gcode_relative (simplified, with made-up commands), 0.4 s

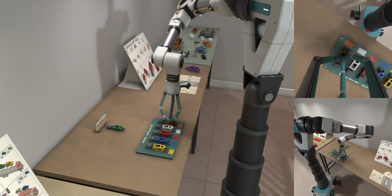R 252 -306 37, 0 1 -100, 43 90 1, 0, tips 0 -7 196, 5 2 196, -4 2 196. Base. Camera 641 972 746, -19 -89 -41, -98 19 3

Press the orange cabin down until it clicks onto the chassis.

G91 G1 X-0.2 Y0.4 Z-8.5 A0.0 B0.0 C0.0 S19.3
M100 (thumb) 0.0 -5.1 2.4
M100 (index) 6.8 4.1 2.9
M100 (middle) -7.6 4.5 2.9
